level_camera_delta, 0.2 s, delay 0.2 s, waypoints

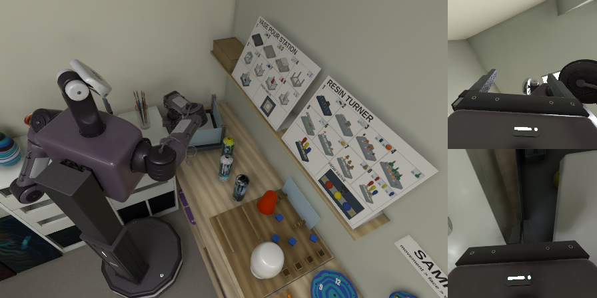R -217 1141 1035, -16 99 7, 96 13 24, 5. L -479 746 783, 0 -100 0, -63 0 -78, 110. Base. Camera 1174, 7 78 63, 100 -9 0

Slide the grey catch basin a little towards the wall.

R537501501500495500495 L501500500500500500500 B500500500
